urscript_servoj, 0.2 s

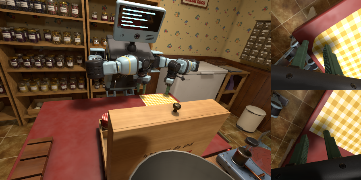R joints 130 11 -84 118 -83 90 -27, 350 30 43, 3 7 -100, 71 70 7, 31. L joints 126 68 -84 141 -83 92 -61, 354 256 20, 3 -3 -100, 71 -70 4, 31. Torso joints 313. Base. Camera 1107 -329 468, -82 34 -45, 33 94 11
servoj([2.2724, 0.1887, -1.4725, 2.0560, -1.4536, 1.5673, -0.4781]) # right
rq_move(183) # right
servoj([2.2048, 1.1793, -1.4662, 2.4577, -1.4531, 1.6112, -1.0664]) # left
rq_move(183) # left
set_torso([0.313])
set_base([0.000, 0.000, 0.0000])

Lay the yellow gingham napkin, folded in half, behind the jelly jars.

servoj([2.1942, 1.1655, -1.4718, 2.4490, -1.4684, 1.6053, -1.0624]) # left
set_base([0.000, 0.000, -0.0001])
